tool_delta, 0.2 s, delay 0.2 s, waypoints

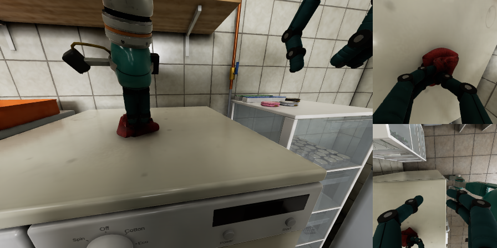R 191 -35 198, 0 100 0, 17 0 -99, 45, tips 0 -32 146, 12 31 147, -12 30 146. L -112 69 274, -21 87 45, -39 -50 78, 0, tips 0 10 146, 12 -5 147, -12 -6 146. Base. Head -10 18. Camera 119, 0 31 95, 100 0 0

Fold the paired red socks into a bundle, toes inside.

R501499500501500500499t500500500i500499500m500500500 L499500499500499501511t500511499i500485499m500485500 B500500500
